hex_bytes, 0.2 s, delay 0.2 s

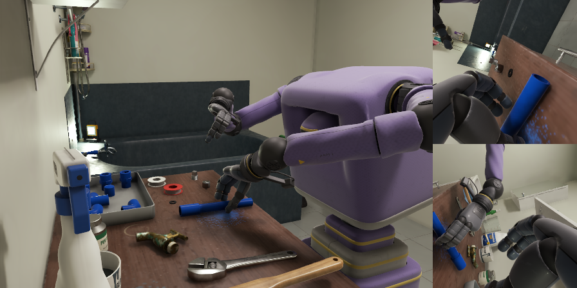R -12 195 920, -44 70 -56, 31 -47 -83, 42, tips 17 11 105, 26 69 107, 7 69 107. L 22 330 768, -48 88 -2, 32 15 -93, 39, tips 17 -13 106, 26 -67 106, 7 -67 106. Camera 1172, 0 23 97, 100 0 0

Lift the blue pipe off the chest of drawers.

8008008008008008007D28008008008008008008008008008087FE80680080080086F800800800800800800800800800
